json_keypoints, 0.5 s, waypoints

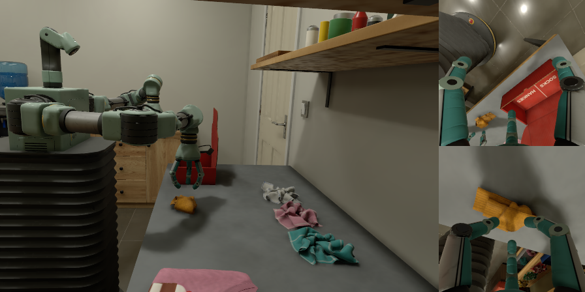R 514 -111 91, -1 -7 -100, -9 -99 7, 50, tips 0 -33 146, 28 16 146, -28 17 147. L 338 331 199, 0 0 -100, 26 97 0, 142, tips 0 82 147, 71 -41 147, -71 -41 147. Base. Camera 526 -1142 443, 9 98 -20, 100 -9 4
{"right": {"points": [516.1, -102.5, 210.7, 517.5, -75.8, 88.6, 511.4, -145.2, 93.3], "thumb": [0.0, -33.0, 146.1], "index": [28.4, 16.5, 146.4], "middle": [-28.4, 16.6, 146.5]}, "left": {"points": [337.9, 330.8, 318.6, 358.7, 409.0, 198.5, 316.6, 252.5, 198.6], "thumb": [0.0, 82.0, 146.6], "index": [71.1, -41.0, 146.5], "middle": [-71.1, -41.0, 146.5]}, "base": [0.0, 0.0, 0.000]}

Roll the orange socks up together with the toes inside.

{"right": {"points": [512.3, -142.0, 217.0, 515.0, -96.6, 100.6, 509.7, -166.0, 94.4], "thumb": [0.0, -33.1, 146.1], "index": [29.1, 16.8, 146.4], "middle": [-28.2, 16.0, 146.5]}, "left": {"points": [338.0, 330.8, 318.8, 358.8, 409.2, 198.8, 316.8, 252.6, 198.8]}}
